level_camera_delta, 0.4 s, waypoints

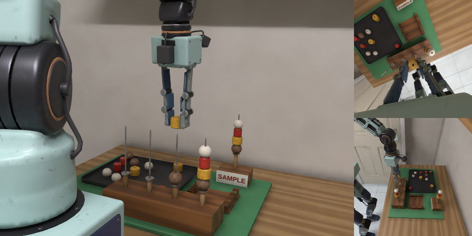R 6 171 779, 4 100 8, 82 1 -57, 30. Base. Camera 1256, 1 22 98, 100 -3 0

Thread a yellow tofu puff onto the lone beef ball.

R501551496499500499498 B500500500
